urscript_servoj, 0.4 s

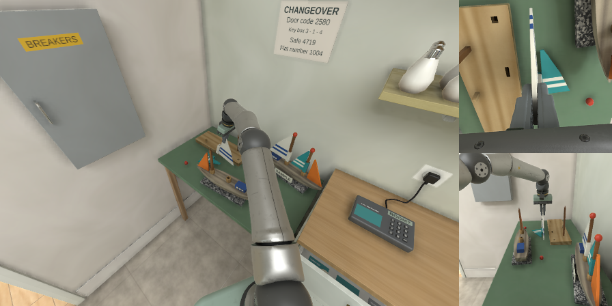R joints 15 64 13 40 -4 68 -42, 779 -107 1000, 16 11 -98, -54 84 0, 4. Torso joints 588. Head -19 41. Camera 13 123 1607, 71 -24 -66, -32 -95 0
servoj([0.2562, 1.1216, 0.2185, 0.7044, -0.0703, 1.1875, -0.7248])
rq_move(245)
set_torso([0.588])
set_head([-0.3245, 0.7202])

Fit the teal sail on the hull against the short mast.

servoj([0.3025, 1.0522, 0.1719, 0.8779, -0.1313, 1.2008, -0.7997])
rq_move(255)
set_head([-0.3263, 0.7204])
